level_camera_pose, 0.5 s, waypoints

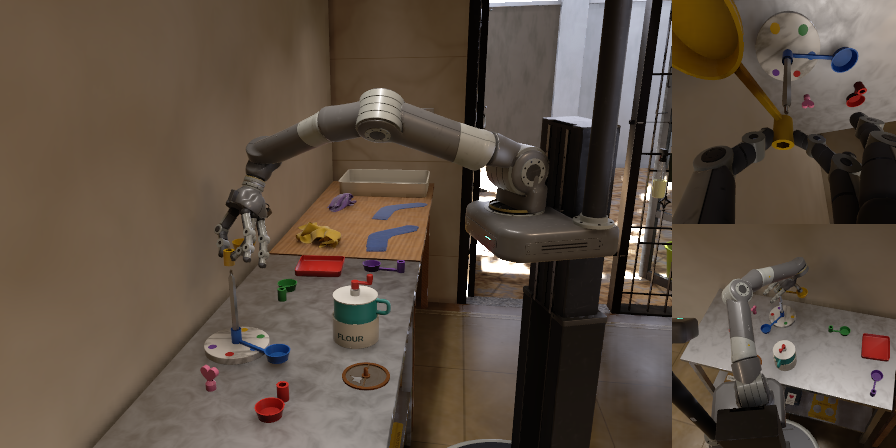R -292 515 1423, -33 85 -42, 79 0 -61, 20, tips 0 -24 175, 30 95 176, 0 19 178, -30 94 176. Base. Camera 802, -1 30 95, 100 2 0
R427629606467585458579500439020t500500500i500500500m500500500r500500500 B500500500

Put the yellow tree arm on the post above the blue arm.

R428663605469585458581500441005t500516494m500476490
